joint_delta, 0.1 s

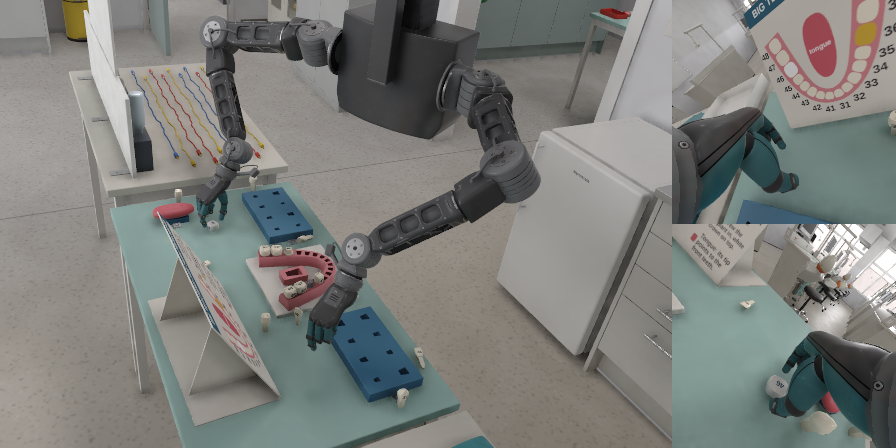R joints 62 82 -123 121 -10 -45 110, 332 -375 31, 0 0 -100, 99 -16 0, 28, tips 15 17 124, 15 76 125, 6 44 74, -10 40 65. L joints 87 40 -126 96 -147 43 -86, 576 206 95, 0 0 -100, -100 -2 0, 27, tips 15 -18 124, 15 -76 125, 6 -43 74, -10 -40 66. Torso joints 467. Base. Camera 1443 750 1082, -71 -44 -55, -58 81 9

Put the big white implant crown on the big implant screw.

R484480501478481499526493t500506499i500494499m500500499r500500499 L500500500500500500500501t500500500m500500500r500500500
